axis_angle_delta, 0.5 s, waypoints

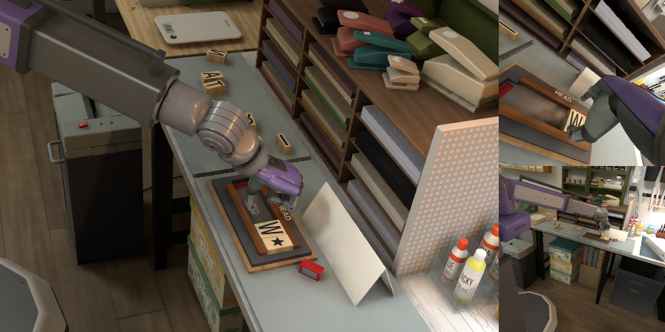R 611 -494 827, 1 0 -100, 96 -26 1, 32, tips 15 11 122, 15 82 123, 7 34 79, -8 30 75, -18 31 66. Base. Camera 75 -1214 1613, 43 66 -61, 87 -49 8

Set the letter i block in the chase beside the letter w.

position: 4.0 5.4 0.4; rotation: 0.14 -0.07 -0.99 21.4; gripper: 3.3; thumb: 0.0 0.0 0.0; index: 0.0 0.1 0.0; middle: 0.0 0.2 0.7; ring: 0.0 0.1 0.2; little: 0.0 0.0 0.4
base: 0.0 0.0 0.0
